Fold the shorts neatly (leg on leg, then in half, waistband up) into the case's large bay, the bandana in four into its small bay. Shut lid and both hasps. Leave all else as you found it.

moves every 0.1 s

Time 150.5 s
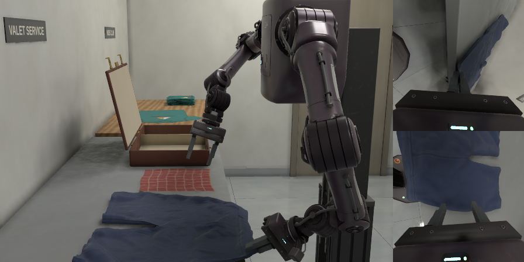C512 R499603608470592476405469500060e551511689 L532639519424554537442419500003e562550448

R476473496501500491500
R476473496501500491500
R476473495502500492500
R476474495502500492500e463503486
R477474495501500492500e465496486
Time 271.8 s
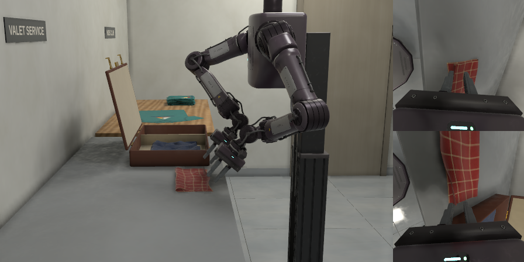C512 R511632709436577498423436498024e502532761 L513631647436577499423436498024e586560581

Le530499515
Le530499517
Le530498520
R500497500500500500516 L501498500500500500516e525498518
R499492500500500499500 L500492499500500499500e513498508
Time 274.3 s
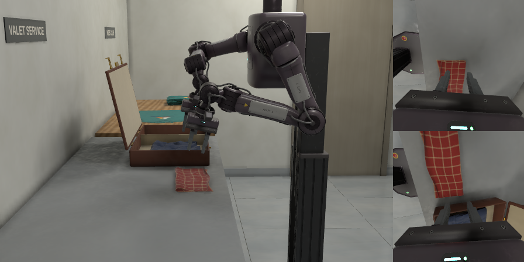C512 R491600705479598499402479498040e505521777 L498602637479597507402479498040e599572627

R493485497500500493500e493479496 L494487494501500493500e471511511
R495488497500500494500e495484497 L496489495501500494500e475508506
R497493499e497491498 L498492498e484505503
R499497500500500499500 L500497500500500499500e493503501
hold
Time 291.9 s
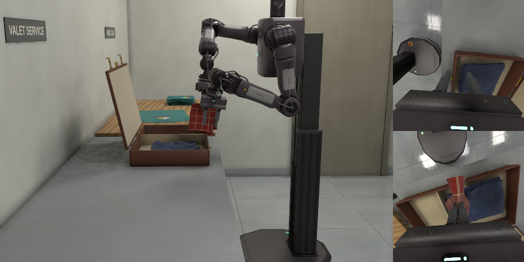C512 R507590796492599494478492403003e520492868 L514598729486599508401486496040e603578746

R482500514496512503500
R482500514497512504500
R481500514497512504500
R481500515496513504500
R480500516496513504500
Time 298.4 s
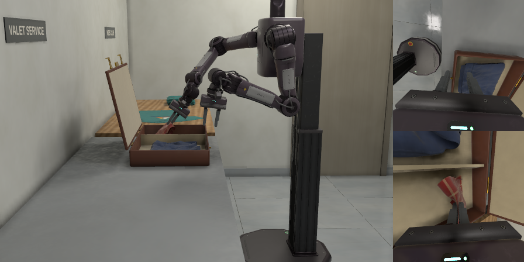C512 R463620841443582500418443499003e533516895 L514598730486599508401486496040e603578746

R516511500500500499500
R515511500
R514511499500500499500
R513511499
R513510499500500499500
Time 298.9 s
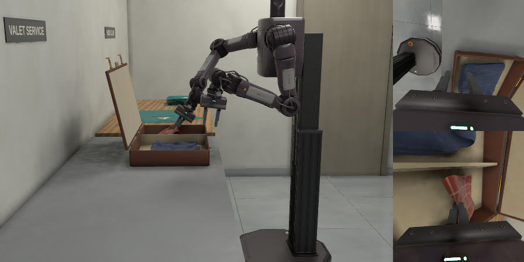C512 R470627841444583500417444500003e535519896 L514598730486599508401486496040e603578746

R513510500500500498500
R511509500
R509509500500500499500
R508508499500500498500
R507507499
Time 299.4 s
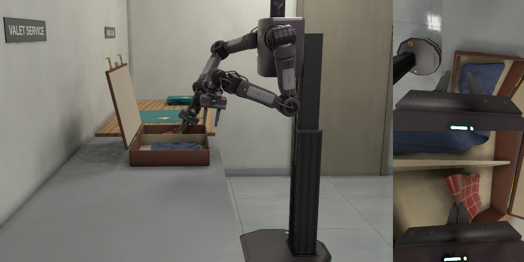C512 R476633841447585500415447500003e535522896 L514598730486599508401486496040e603578746

R505506499
R505505500500500499500
R505505500
R503504500
R503503500e497500496
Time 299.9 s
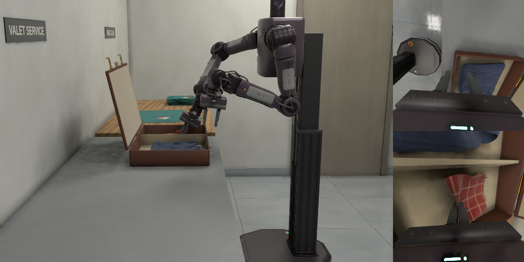C512 R478636841448586499414448500003e535523895 L514598730486599508401486496040e603578746

hold
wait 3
R501499500500500500523
hold
hold
hold
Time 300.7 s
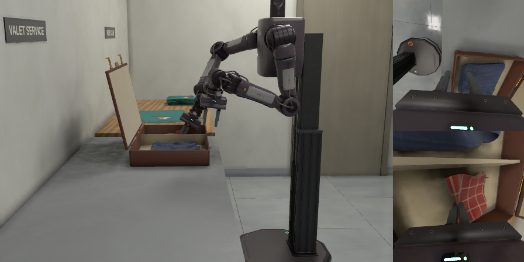C512 R478636841448586499414448500011e535523895 L514598730486599508401486496040e603578746

hold
hold
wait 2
R501498500
R502497500
R504495499
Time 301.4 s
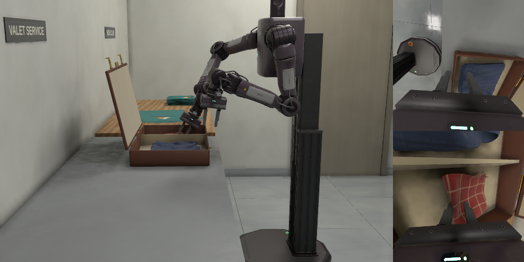C512 R478636841448586499414448500026e535523895 L514598730486599508401486496040e603578746

R505493499
R505492500
R505492500
R505491499
R505491500
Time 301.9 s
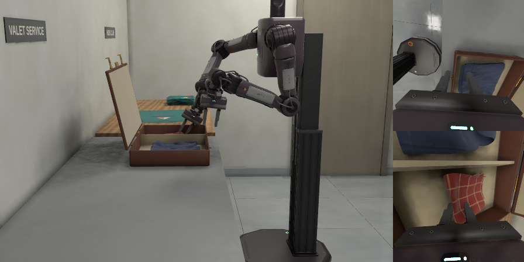C512 R481631841448585499415448500026e536521897 L514598730486599508401486496040e603578746

R505490500
R504489500501500499500
R504487500501500498500
R504485501500500497500
R504484500500500496500
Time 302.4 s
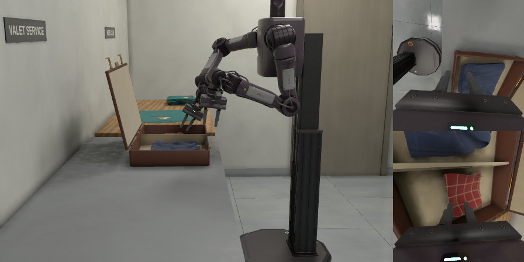C512 R482625842451587500413451500026e538518900 L514598730486599508401486496040e603578746

R505484501500500496500
R504483501500500496500
R504483501500500495500e498488501
R504484500500500495500
R504486501501500496500
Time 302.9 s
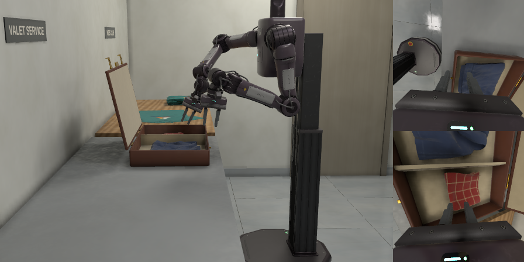C512 R484616842459591500409459499026e538512902 L514598730486599508401486496040e603578746

R503487501500500496500
R503489501500500497500
R503493501
hold
hold
R500499499
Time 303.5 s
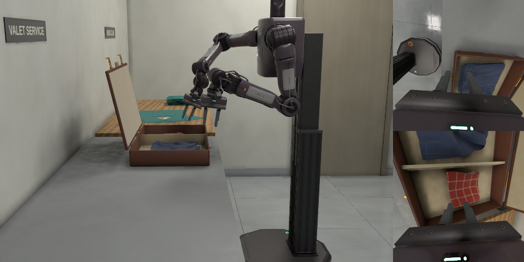C512 R485612843462592500408462499026e539510903 L514598730486599508401486496040e603578746

hold
hold
R498502501500500497534
R494505503500500494500
R491507505500500492500
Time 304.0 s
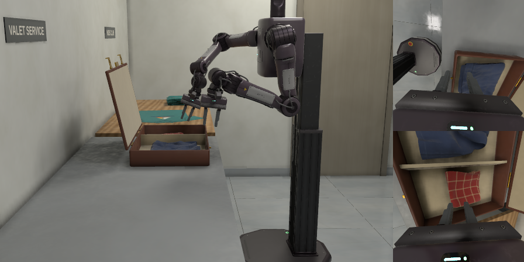C512 R484613844466594500406466499026e537510901 L514598730486599508401486496040e603578746

R488508507500500491500
R487510508500500490500
R486511508500500489500
R486511508501500489500
R486511507501500489500
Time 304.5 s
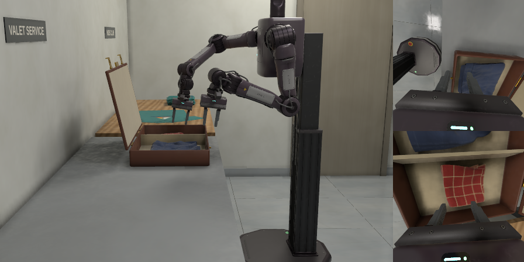C512 R476620848485599500401485499060e531512893 L514598730486599508401486496040e603578746

R488511507500500490500
R490512506500500492500
R493512505500500495500
R494511503500500497500
R497512502
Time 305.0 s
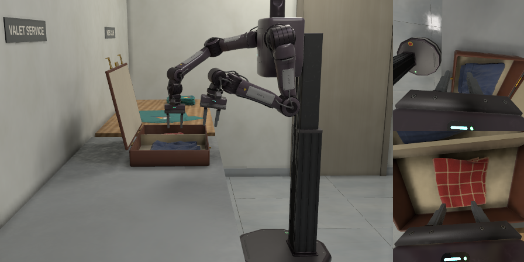C512 R470627851500600500400500499060e525517882 L514598730486599508401486496040e604578746

R499513500
R500515500
R501516500
R500515500500500500500
R500514500
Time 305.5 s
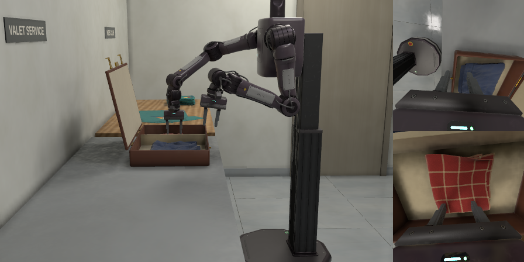C512 R469635851500600500400500499060e525523877 L514598730486599508401486496040e604578746

R501511500
R501508500
R501504500
hold
hold
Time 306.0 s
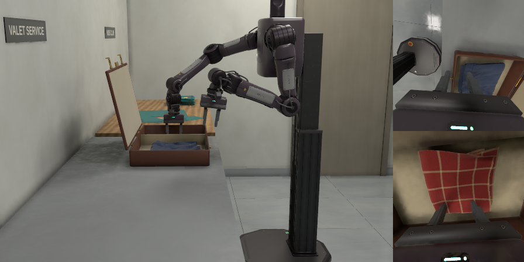C512 R469639852500600500400500499060e525525875 L514598730486599508401486496040e604578746

R501499500
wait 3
R502495500 L501500495500500500460
R502490500 L501500490
R501485500e497490502 L501500485500500501500
R500482500 L500501482499501501500
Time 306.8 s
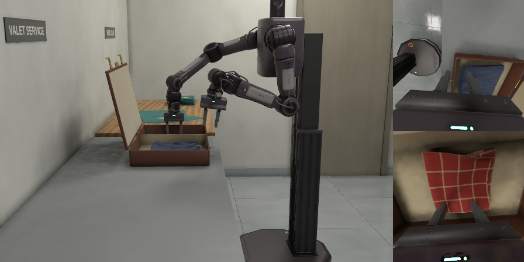C512 R469636852500600500400500499060e524523877 L514598726486599508401486496040e602578747

R501480500 L500501479
R501480500 L501501477
R501480500 L501501476499500501500
R501479499500500500540 L500501475499501501500
R501479499501500500540 L500501474499501501500
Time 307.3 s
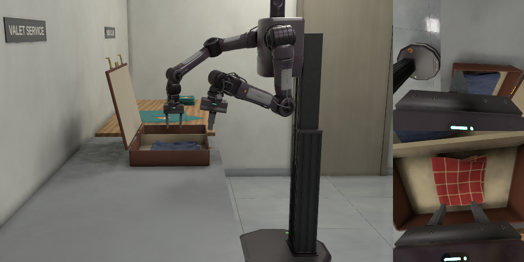C512 R469625852500600500400500499060e525516882 L514599713485599507401485498000e597578748

R500480498501499501540 L500502474
R499480497501498501540 L500502474499500501500
R498479497502497502540 L500501476499501501500
R496478495503496503527 L500500479499501501500
R495477494504495503500 L501501481
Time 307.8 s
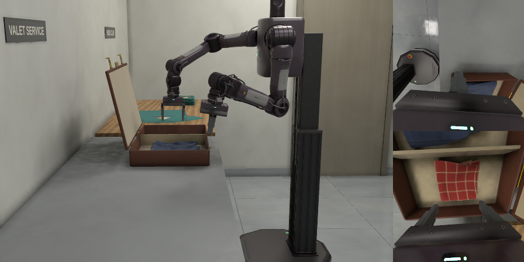C512 R467614850496600503400496495100e525510884 L513600700483598506401483499000e590578747

R494476492504494504500 L501501484
R494478491504494504500e495487492 L501500488499500501500
R497487495503496503500e496490493 L501499494
R499495499501499501500 L501499498
hold
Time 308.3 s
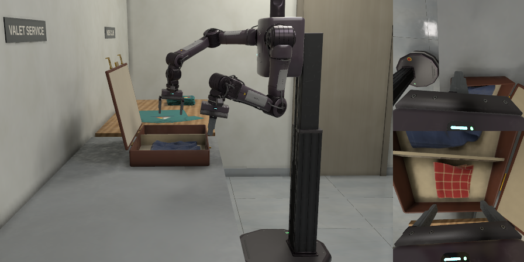C512 R464605847490599508401492486105e524504882 L513600694482598505402482500000e588578746

hold
hold
hold
R497489495502496503500
R492478490505493505500
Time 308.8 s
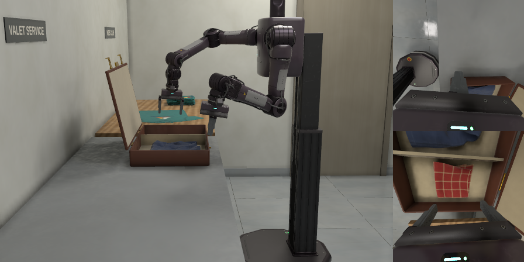C512 R463604846489599509402490484105e524503881 L513600694482598505402482500000e588578746

R490473488506491506500
R490474488507491507500
R489474487507490507500
R488474486507490507500
R487473485508489508500
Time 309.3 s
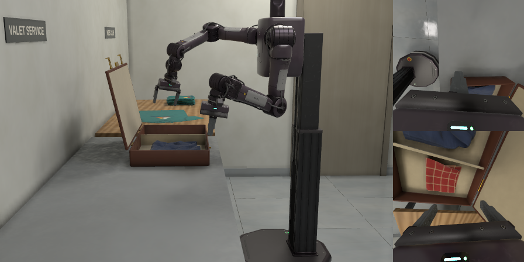C512 R457591840475595517407482467105e522495876 L513600694482598505402482500000e588578746

R487473485508489508500
R486473484508489508500
R486473484508488509500
R486473484508488509500e499484483
R486472484508488509500
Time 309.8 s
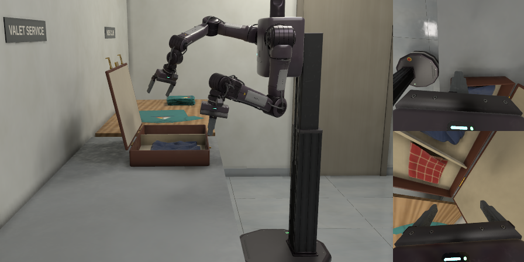C512 R448575830455586524422475442105e521487867 L513600694482598505402482500000e588578746

R485472482509488509500
R485473482509488509500
R485473483508488509500
R486474483508488509500
R486474483508488509500
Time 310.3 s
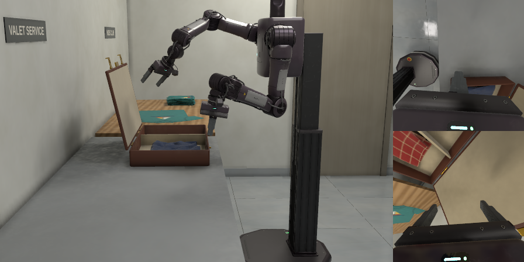C512 R439560820435572524443475422105e521480860 L513600694482598505402482500000e588578746

R486475483509488508500
R486475482508488508500
R487476483508488509500
R488476484508489509500
R488477484507489508500e504490490
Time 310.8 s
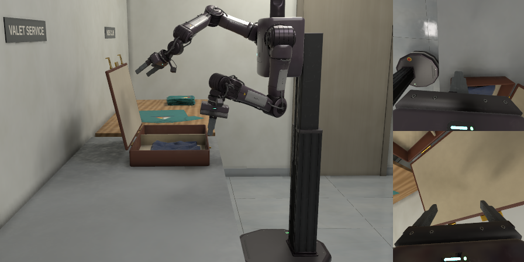C512 R431548811421558519464481409105e523475854 L513600694482598505402482499000e588578746

R489478484507489507500
R490479485507490507500
R490480486506491507500
R491482487505491507500
R491482489505492506500e500500500
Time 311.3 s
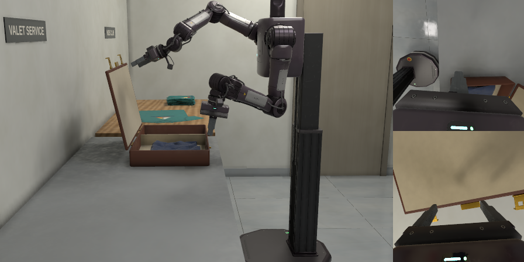C512 R424536801411544509486491401105e525470851 L513600694482598505402482499000e588578746

R493484490505492505500e498503502
R494486491504493505500e499502501
R495487491504494505500e500500498
R496487493503495504500e500500498
R497489495503496503500e499502501
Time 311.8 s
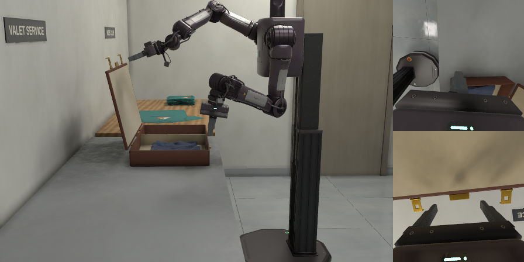C512 R420528795407536501498499400105e525470851 L513600694482598505402482500000e588578746

R499494498
hold
hold
R501499501
R501499501500499500490
R498500501
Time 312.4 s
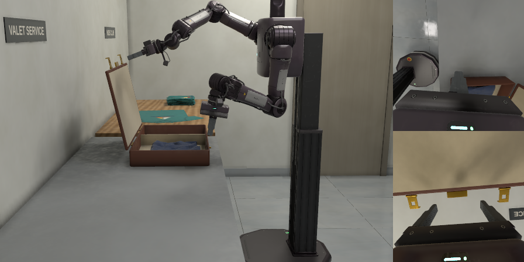C512 R419527794406534499501500400105e525470852 L513600694482598505402482499000e588578746

R494502501
R490504501
R487504501e494514495
R485505501e492519497
R484506501 L501499501
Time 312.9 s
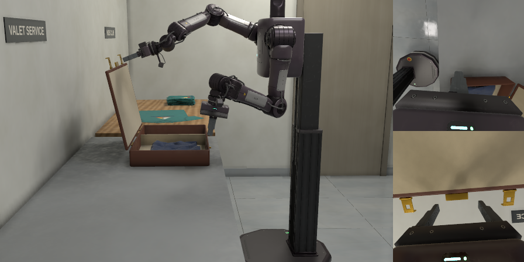C512 R412529794406535499501501400095e522475850 L513600694482598505402482499000e588579746

R484505501
R485505501
R486505500
R487505500
R489503501e495517494
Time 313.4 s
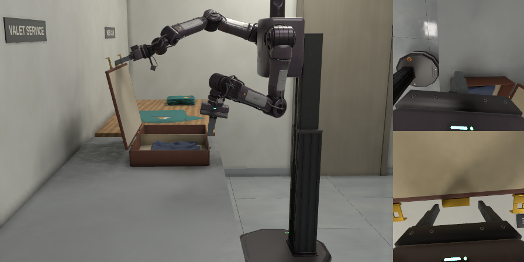C512 R403533794406535499501501400095e520482845 L513600694482598505402482499000e588579746

R493502502e496515498
R497501503
hold
hold
R502499501500500500467
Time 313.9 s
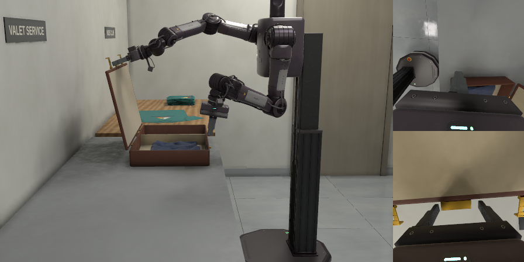C512 R400534794406534499501500400095e519485845 L513600694482598505402482500000e588578746

hold
hold
hold
hold
hold
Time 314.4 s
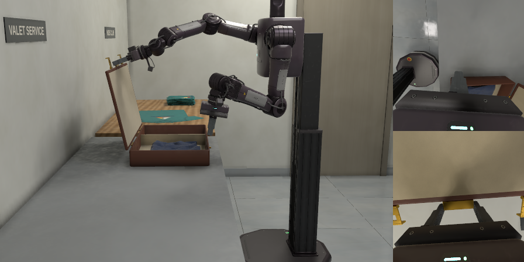C512 R400534795406535500500501400070e519486845 L513600695482598505402482500000e588578746

hold
hold
R502499497499500500490
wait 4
R502499496
hold
hold
R507498498
R513497499
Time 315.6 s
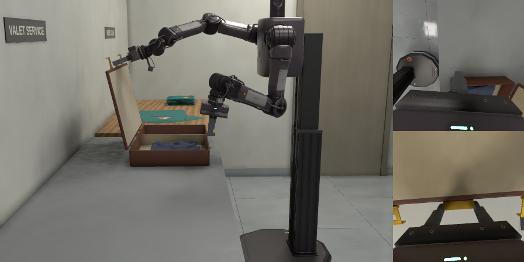C512 R401534795406534500500501400070e519485846 L513600694482598505402482500000e588578746

R518496499499499498500
R520496499
R522496499500499498500
R524496499500499497500
R526496499500499497500
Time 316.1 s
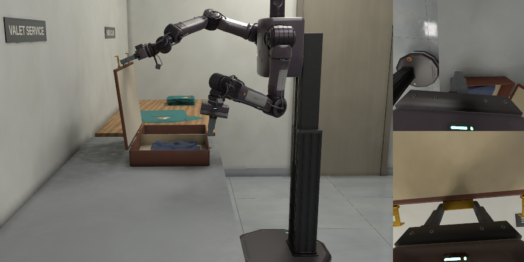C512 R411532795407537499500500400070e521480852 L513600694482598505402482499000e588578746

R528497499500500497500
R529498499500500497500
R531498499500500497500
R532499499500500496500
R533500499500500496500e504492506
